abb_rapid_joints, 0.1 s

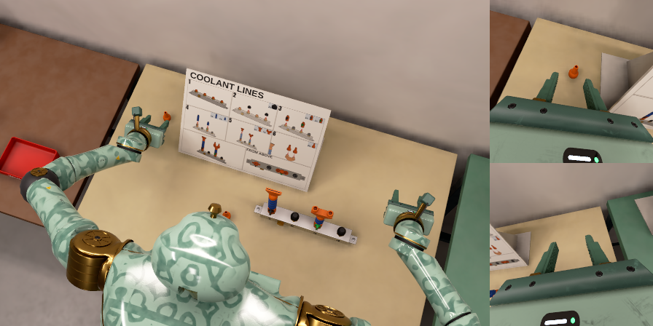R joints 25 81 -43 125 41 -52 -104, 475 -380 241, 77 2 -64, 3 -100 0, 53. L joints 47 56 -81 85 11 -33 -89, 554 379 60, 76 1 -64, 1 -100 -1, 49. Torso joints 434. Base. Camera -109 -152 1663, 36 13 -93, 32 -95 -1
T_ROB_R: MoveAbsJ [25.3,81.4,-42.5,124.5,41.4,-52.2,-104.2], vmax, fine, tool0;
T_ROB_R: g_MoveTo 52.7;
T_ROB_L: MoveAbsJ [47.2,56.4,-81.3,84.5,11.1,-33.1,-88.9], vmax, fine, tool0;
T_ROB_L: g_MoveTo 48.8;
Set_torso [434.0];
Set_base [0.0,0.0,0.0];

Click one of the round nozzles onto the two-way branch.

T_ROB_R: MoveAbsJ [25.4,81.3,-42.5,124.4,41.5,-52.3,-104.3], vmax, fine, tool0;
T_ROB_L: MoveAbsJ [47.4,54.2,-81.5,81.5,10.7,-32.1,-89.3], vmax, fine, tool0;
